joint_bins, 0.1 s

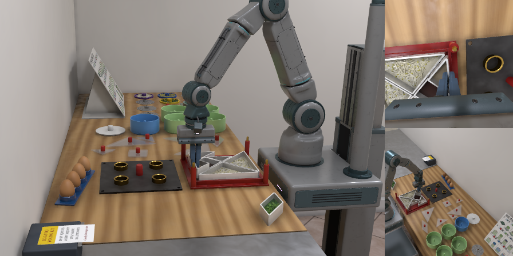R joints -2 17 12 126 -6 37 -71, 437 85 57, 0 0 -100, 100 -1 0, 2. Torso joints 457. Base. Camera 672 1470 609, -15 -94 -30, -99 15 2

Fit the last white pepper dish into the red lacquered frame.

128 129 128 129 128 127 128 0 128 128 128 128
